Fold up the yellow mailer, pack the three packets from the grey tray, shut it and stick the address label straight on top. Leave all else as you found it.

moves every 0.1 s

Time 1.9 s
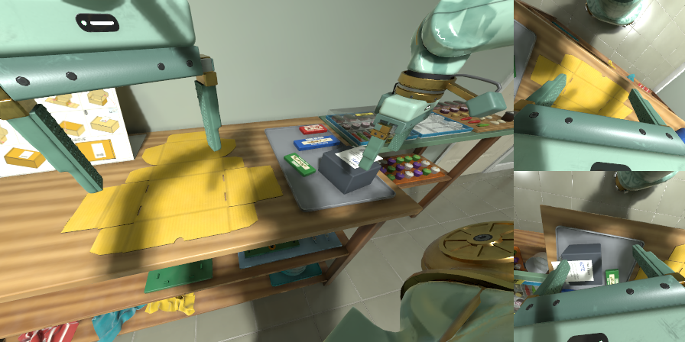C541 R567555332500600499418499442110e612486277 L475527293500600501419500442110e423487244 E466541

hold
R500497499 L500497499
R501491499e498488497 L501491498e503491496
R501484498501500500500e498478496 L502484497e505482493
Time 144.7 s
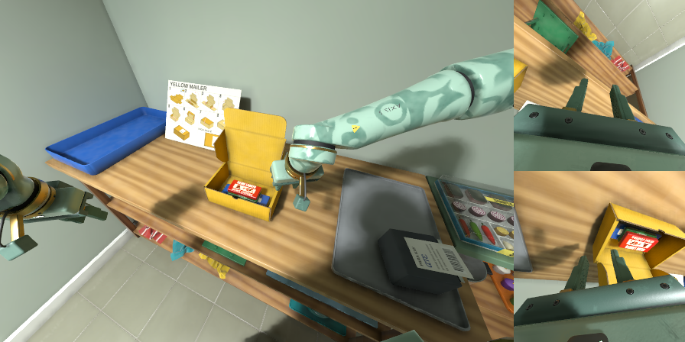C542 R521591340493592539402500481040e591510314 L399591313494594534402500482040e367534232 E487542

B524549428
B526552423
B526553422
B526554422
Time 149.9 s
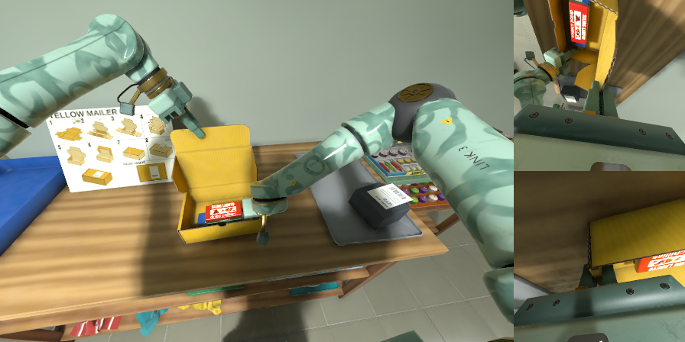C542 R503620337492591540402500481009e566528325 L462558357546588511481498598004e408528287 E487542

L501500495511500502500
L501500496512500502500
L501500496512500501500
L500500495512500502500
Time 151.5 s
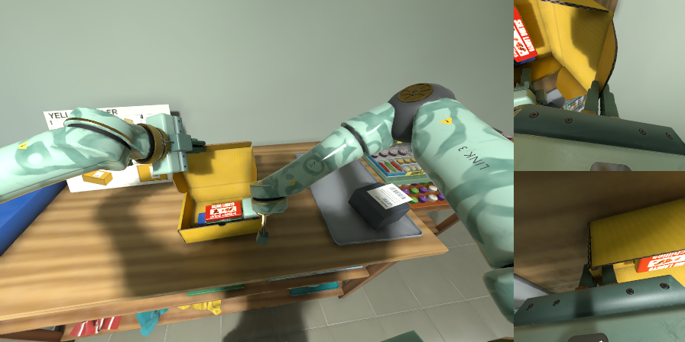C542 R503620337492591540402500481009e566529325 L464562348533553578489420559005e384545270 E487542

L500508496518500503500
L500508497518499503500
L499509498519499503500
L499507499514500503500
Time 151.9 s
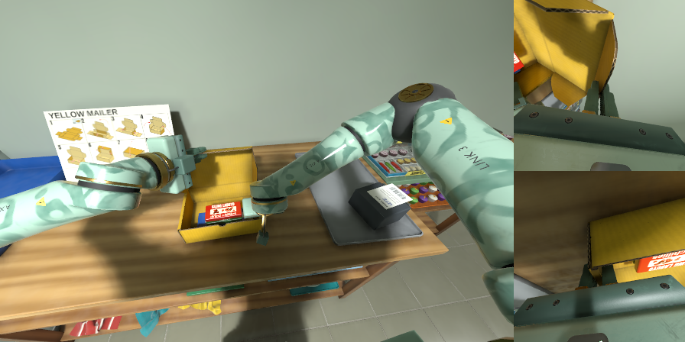C542 R503620337492591540402500481009e566529325 L465564346531532589493407536005e383556265 E487542

L499504500507500502500
hold
L499501501500499500500
L499501501
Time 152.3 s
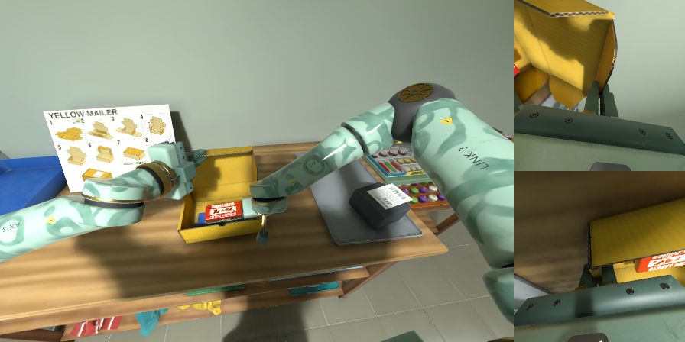C542 R503620337492591540402500481009e566529325 L465565346531528591494405531005e383559264 E487542

hold
L499503501505499501500
L499506500512499502500
L499508499517499503500e501524490
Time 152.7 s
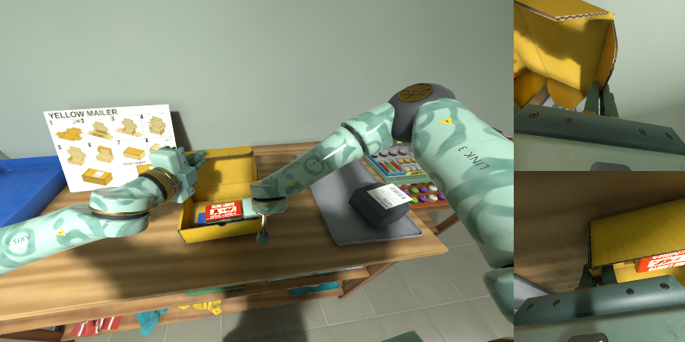C542 R503620337492591540402500481009e566529325 L465566345530518594496402520005e384563263 E487542

L499508499518499503500
L499508499518500503500
L499508500519500503500
L499509500519499503500
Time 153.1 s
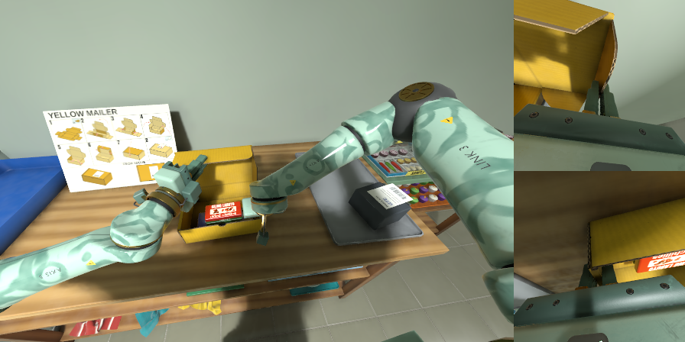C542 R503620337493591540402500481009e566528325 L465569345530495595501400494005e385573258 E487542

L499509501519499503500
L499507501514499502500
L499504500507500501525
hold
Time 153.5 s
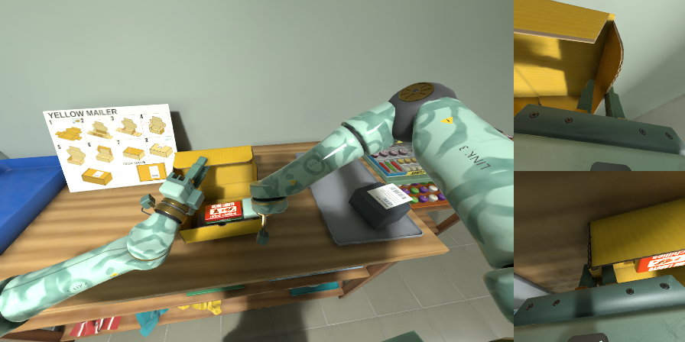C542 R503620337493591540402500481009e566528325 L465571345531481593504402479020e388580254 E487542

hold
hold
hold
L496499491495499500500
L491497477488498500505
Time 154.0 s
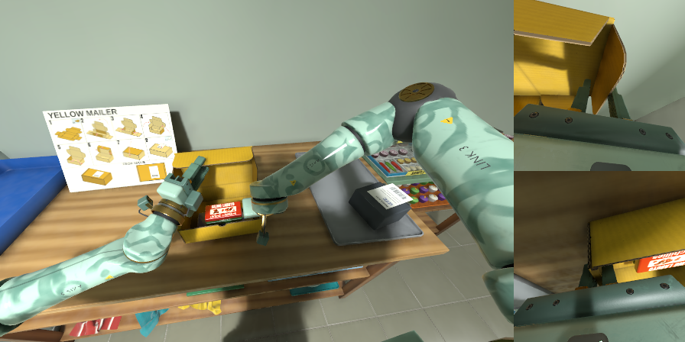C542 R503620336492591540402500481009e566528324 L464571342530485594504402483031e387579253 E487542

L491492475481497500500e483476496
L495487484475497500500e489468511
L500484493471497500503e496464524
L502484497469497501500e501460531
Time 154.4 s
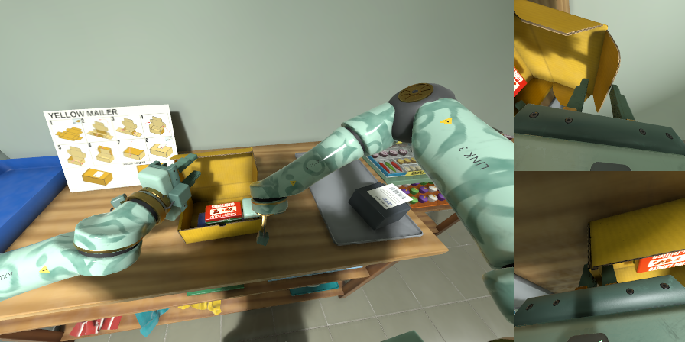C542 R503620337492591540402500481009e566529325 L462566337525519595503402519039e382568256 E487542

L502483497468497501503
L501483497467497501500
L501483498467496501503
L502483500467495501500
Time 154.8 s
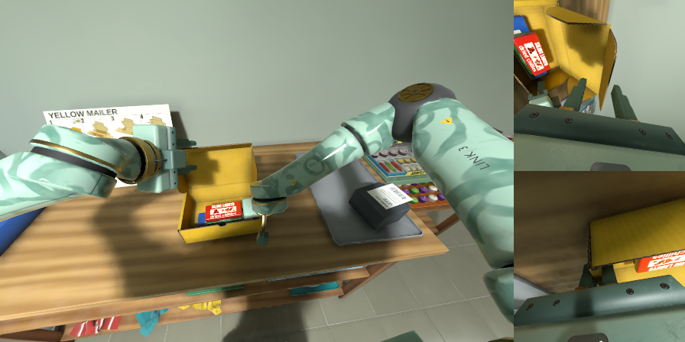C542 R503620337492591540402500481009e566528325 L462558337519559578501420560045e385549269 E487542

L503484502466494501504
L503486505467494502500
L504489507467493503503
L505491510468492504500
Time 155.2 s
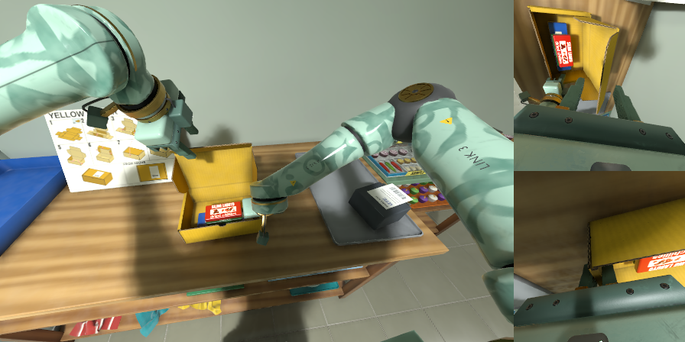C542 R503620337492591540402500481009e566528325 L463553340511589544494457590052e395528279 E487542

L505493515469491504500
L506496521471491503500
L507500526475492499496
L509508536484495488500
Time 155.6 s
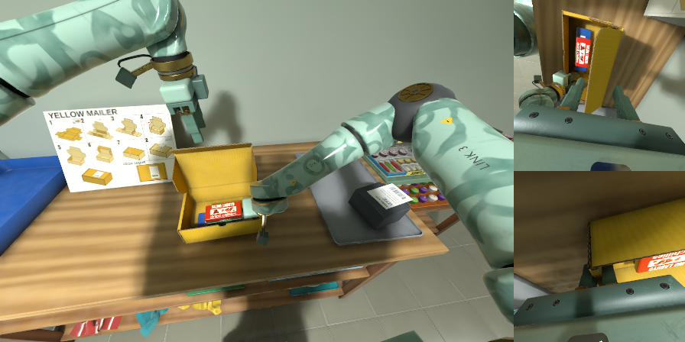C542 R503620337492591540402500481009e565528325 L465551349508599507484494599048e416517289 E487542

L509515541494497479500
L504514529499498483500
L501507512
L500501502501499498500
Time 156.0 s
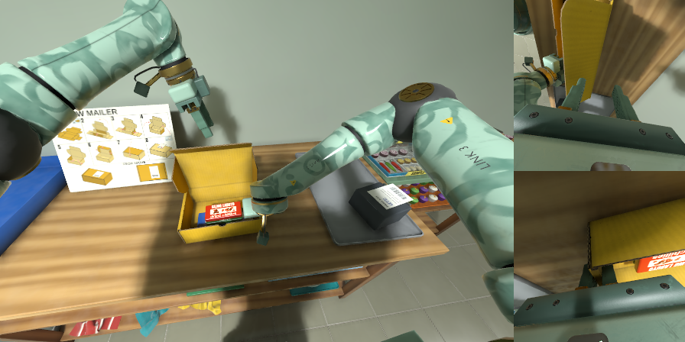C542 R503620337492591540402500481009e566528325 L467556359526596505482500598048e425524293 E487542

hold
hold
hold
hold
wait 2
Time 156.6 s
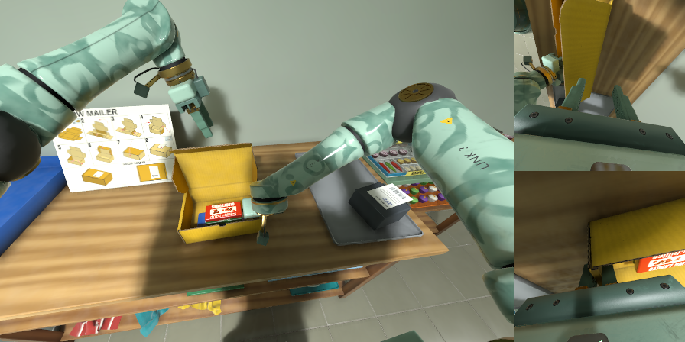C542 R503620337492591540402500481009e566528325 L467556359527596505481500598048e424524293 E487542

L500499498
hold
R500498499
hold
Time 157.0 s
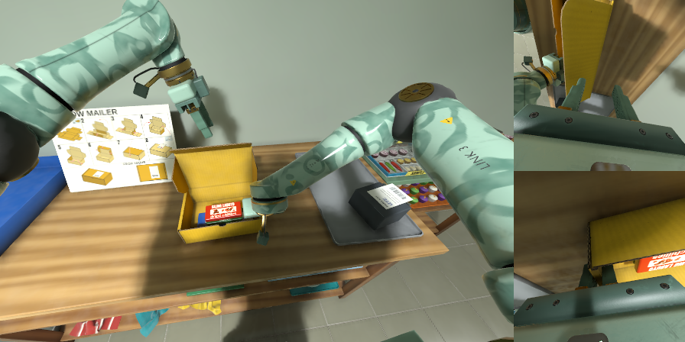C542 R503620337493591540402500481009e566528325 L467556359527596505481500598048e424524293 E487542

R500499499
hold
L501502496500500500513
L501508489
L502512483500500500508
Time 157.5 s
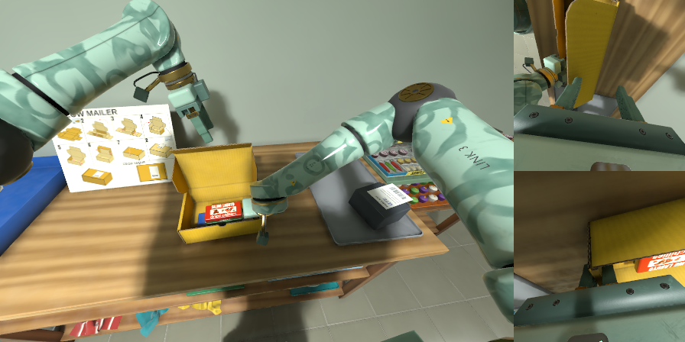C542 R503620336492591540402500481009e566528325 L467558356527596505481500598067e421525292 E487542

L502512478
L503513477500500500510
L503517479
L503521484500500500504
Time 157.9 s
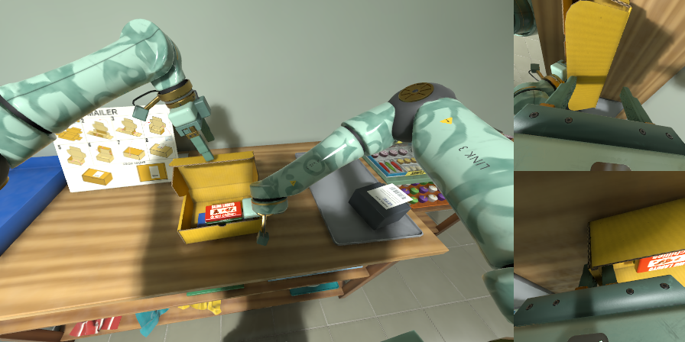C542 R503620336492591540402500481009e566528325 L469565348527596506481500598081e412529290 E487542

L502522490
L501521496500501500493
L500518499
L500516499499500500479
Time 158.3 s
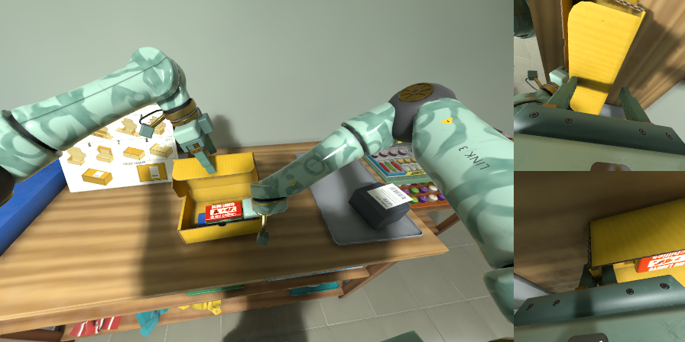C542 R503620336492591540402500481009e566528325 L469573346527596505481500598061e409535289 E487542

L500514498
L500513498498500500485
L500511497496500500500
L500510496496500500494
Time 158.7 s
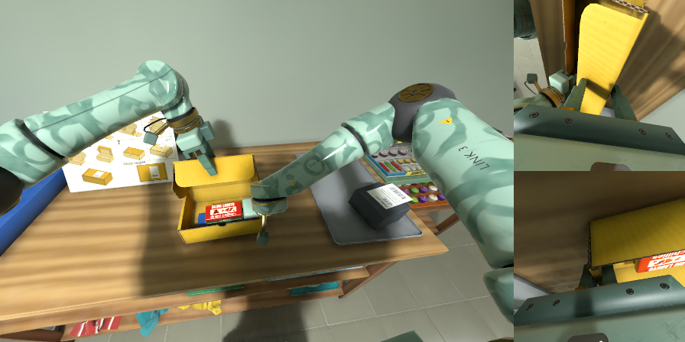C542 R503620337492591540402500481009e566529325 L469577345528596501481504598040e410538289 E487542

L500506496
R500498499500500500527 L500504496499500500497
hold
L500502499500500500500
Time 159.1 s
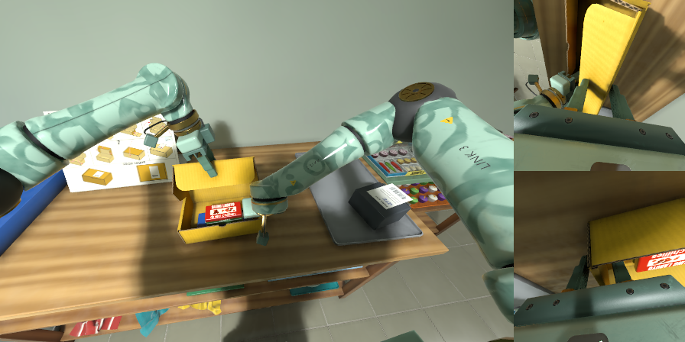C542 R503620336492591540402500481036e566528325 L470578344528596500481505598038e409538289 E487542

R500500500
hold
L500500500
hold
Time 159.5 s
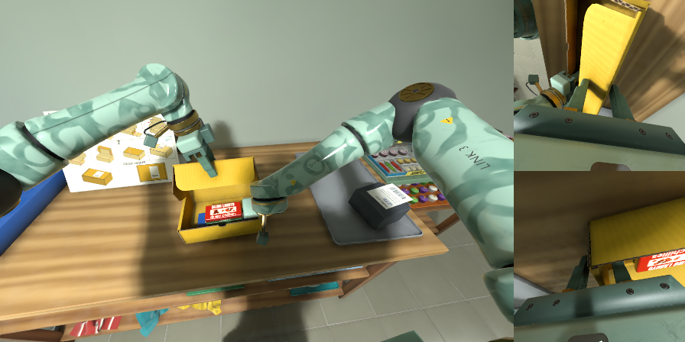C542 R503620336492591540402500481036e566528325 L470578344528596500481505598038e409538289 E487542

hold
R500499499
hold
R500498499
R501483493 L500501500
R503464485 L499502500
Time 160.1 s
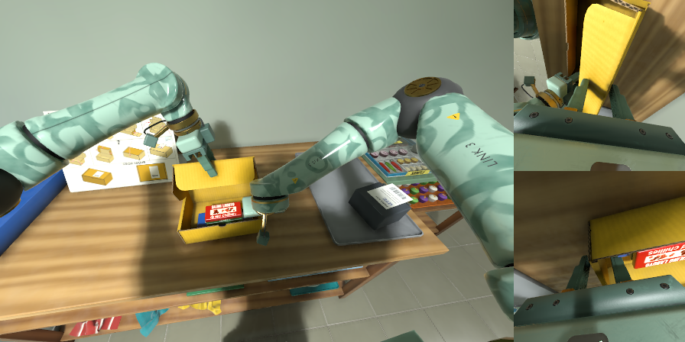C542 R503615334492591540402500481036e566526324 L470578344528596500481505598038e409538289 E487542

R510453482 L499503500
R519453486499500500503
R531463497497500499500
R542473507496500499504
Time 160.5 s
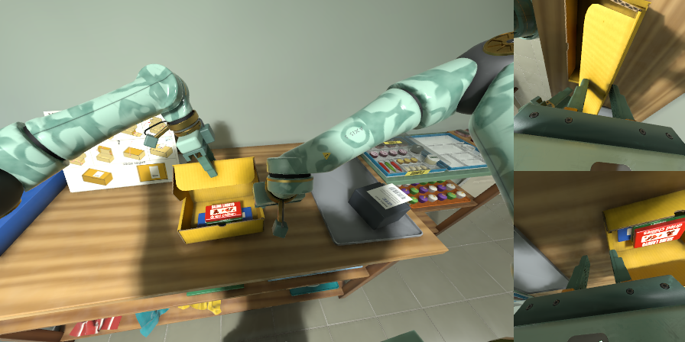C542 R510599331492592539402500481036e577513320 L470578344528596501481505598038e409539289 E487542

R549480514496500499500
R550483515496500499500
R534489510497500499500
R515495505
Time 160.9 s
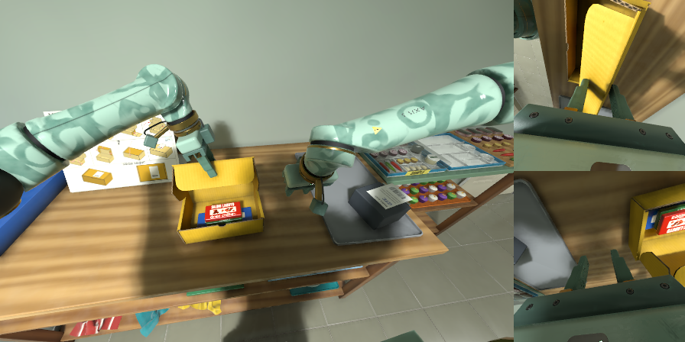C542 R529592336493594534402499481040e598511311 L469578344528596500481505598037e409539289 E487542

hold
hold
hold
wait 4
R500500501
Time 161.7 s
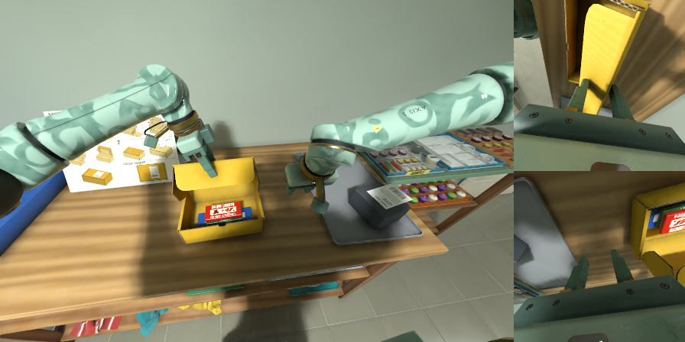C542 R529592337493594534402500481040e598511310 L469578344528596500481505598037e409539289 E487542

hold
hold
hold
R501500499498507502500 L500505494507500501500
R502500498496514504500 L501509487514500503500
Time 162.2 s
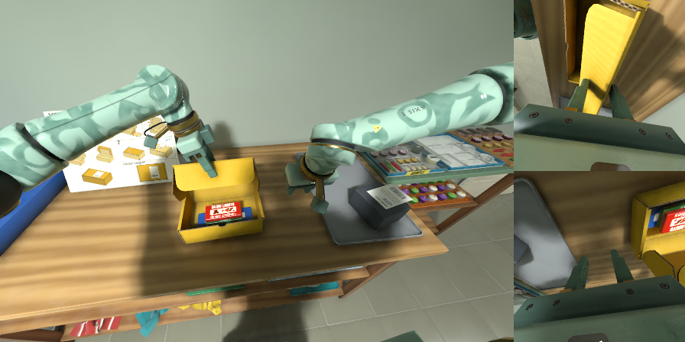C542 R529592337494594533401499484040e599511310 L470579344528596503481502598037e407539288 E487542

R502499498496518505500 L502511483517500503500
R502499498496518505497 L502512484517500503500
R502500499496518505500 L502513485516500503500
R502500499496518505500 L502514486516500503500
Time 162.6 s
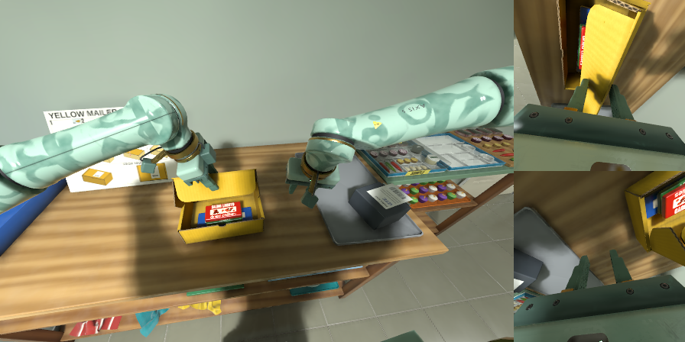C542 R530592336495596529401492511037e600513310 L471583337523594527481477596037e399544283 E487542

R502500499496517505500 L502515487516500503500
R503500498495517504500 L502516487516500503500
R503500499495518504500 L501517489516500503500
R502500499496518504500 L501517490516500503500
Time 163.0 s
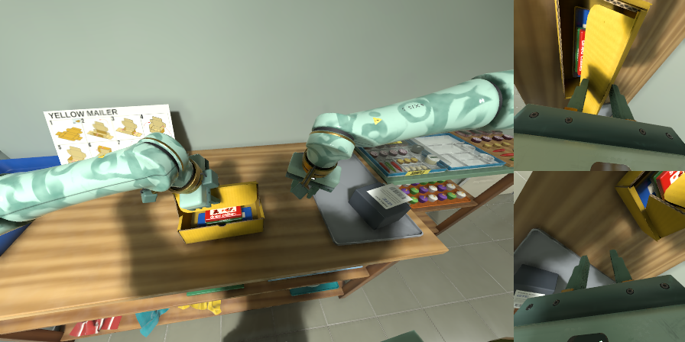C542 R531592336496597523408487536037e601515310 L472589332519586548483455587038e395550279 E487542

R502500498496518504500 L501518491517500503500
R502500498496518503497 L502518492517500503500
R503499499496518503500 L501518493516500503500
R503500499496518503500 L501517493514501502514
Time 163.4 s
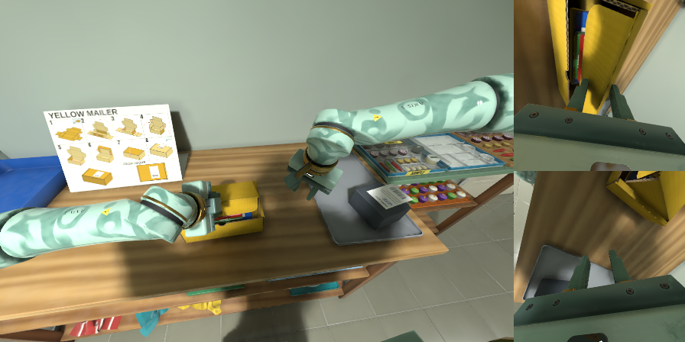C542 R532592335496598519421486560034e602517310 L473597328515573567486434574038e394560276 E487542

R503500498496518503500 L502514491502500500500
R502500498496518502500 L503509489489500498524
R502499499496518502500 L503507489482500497500
R503500499496518502500 L503508489481501497504
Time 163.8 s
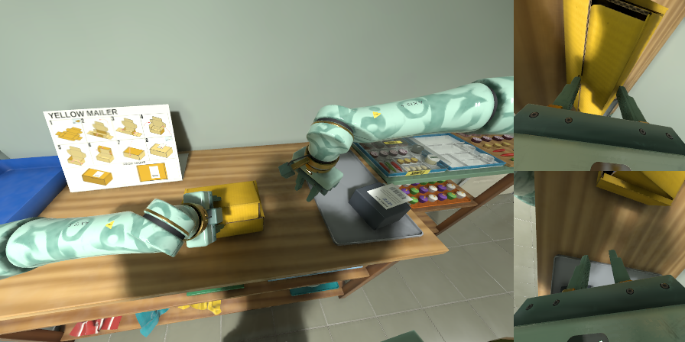C542 R533592335497599514440488579034e603518310 L473601324516577561484441579064e394561275 E487542

R503500498497518502500 L502509490481501497500
R502500497497518501500 L502509491482500497500
R502499498496518501500e500499500 L501509494484500497500
R502499498496518501497 L501509496486500497500
